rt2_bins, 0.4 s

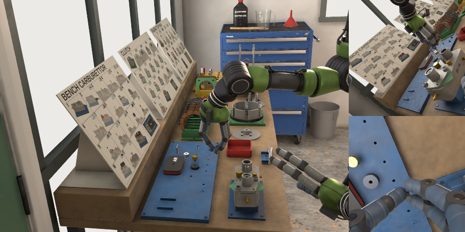R 519 -174 82, 0 2 -100, -89 46 1, 0, tips 0 -9 145, 12 5 145, -12 9 147. L 380 136 163, 56 -83 6, -51 -40 -76, 126, tips 0 75 145, 12 -74 147, -12 -74 147. Base. Camera 622 869 608, 1 -93 -37, -100 1 -6

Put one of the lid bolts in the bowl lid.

0 101 188 145 132 130 104 255 128 128 128 128 128 128 128 128 128 128 128 128 128 128 128 0 128 128 128 128 128 128 128 128 128 128 128 128
